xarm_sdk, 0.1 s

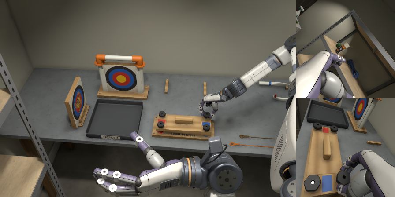R 434 -371 914, 8 26 -96, 96 -27 0, 29, tips 15 22 124, 24 66 125, 6 67 125, -10 43 56, -22 42 51. L 498 404 1553, 96 -26 9, -26 -97 0, 96, tips 15 12 123, 21 -106 124, 4 -106 125, -13 -107 122, -28 -104 102. Base. Camera 279 735 2091, 28 -66 -70, -93 -36 -4
right.set_servo_cartesian([433.6, -370.6, 914.1, -180.0, -15.9, 74.1])
right.set_gripper_position(258)
right.move_thumb(15.1, 22.4, 124.3)
right.move_index(24.0, 65.9, 125.5)
right.move_middle(6.1, 67.4, 125.1)
right.move_ring(-10.5, 43.1, 55.7)
right.move_little(-22.0, 41.8, 51.1)
left.set_servo_cartesian([497.7, 404.2, 1553.2, 2.5, -85.0, 162.6])
left.set_gripper_position(850)
left.move_thumb(15.0, 12.0, 123.1)
left.move_index(21.1, -105.6, 124.2)
left.move_middle(3.9, -106.2, 125.3)
left.move_ring(-12.6, -106.9, 121.5)
left.move_little(-28.1, -104.4, 102.2)
base.move(0.0, 0.0, 0.0)

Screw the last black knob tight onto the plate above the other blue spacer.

right.set_servo_cartesian([433.4, -370.4, 908.9, -180.0, -15.9, 74.1])
right.set_gripper_position(127)
right.move_thumb(17.1, 40.5, 120.3)
right.move_index(22.4, 56.1, 122.6)
right.move_middle(6.0, 59.5, 122.2)
right.move_ring(-10.7, 43.4, 55.5)
right.move_little(-21.6, 41.8, 51.1)
left.set_servo_cartesian([497.9, 404.1, 1552.9, 2.4, -85.0, 162.6])
